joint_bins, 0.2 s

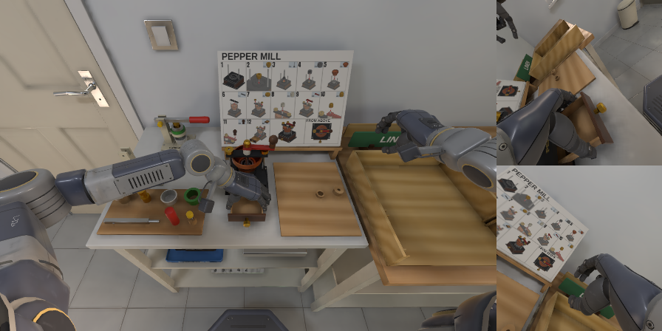R joints 92 87 -84 117 54 -40 40, 509 -347 226, 47 1 -88, 88 1 47, 36, tips 15 22 124, 24 72 126, 7 72 126, -10 40 66, -21 39 60. L joints 35 74 -96 95 91 -53 -35, 426 4 34, 5 1 -100, -1 100 1, 90, tips 15 7 124, 21 -99 125, 4 -98 126, -12 -98 122, -27 -96 107. Torso joints 561. Base. Head 0 49. Camera 111 -1 579, 66 0 -75, 0 -100 0

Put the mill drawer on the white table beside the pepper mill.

128 128 128 128 128 128 128 95 128 128 128 128 128 128 128 128 128 128 128 128 128 128 128 126 128 130 124 130 127 124 200 128 128 128 128 128 128 128 128 128 128 128 128 128 128 128 128 128 128 128 128 128
